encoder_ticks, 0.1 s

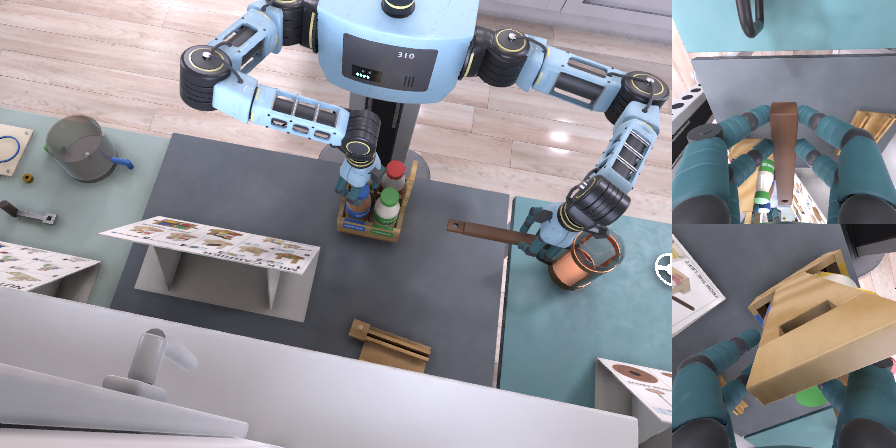R joints 111 23 -101 117 -76 76 122, 348 -3 184, 3 5 -100, -86 50 0, 41, tips 19 -29 131, 19 29 131, -19 29 131, -19 -29 131. L joints 95 84 -80 107 -75 99 26, 409 371 234, 0 -19 -98, 100 -1 0, 18, tips 18 17 130, 19 -17 129, -19 -16 130, -19 17 130. Torso joints 677. Base. Camera 881 44 1286, -37 -7 -93, -21 98 1
3308,2308,902,3384,1186,2915,3435,41,19,-29,131,19,29,131,-19,29,131,-19,-29,131,3126,3003,1141,3270,1197,3177,2339,18,18,17,130,19,-17,129,-19,-16,130,-19,17,130,677,0,0,2048

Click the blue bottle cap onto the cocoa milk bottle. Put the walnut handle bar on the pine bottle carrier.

3345,2315,951,3366,1246,2964,3419,32,19,-25,131,19,24,131,-19,24,131,-19,-24,131,3126,3004,1141,3270,1197,3177,2339,2,18,3,126,19,11,115,-19,10,117,-19,-13,114,677,0,0,2048
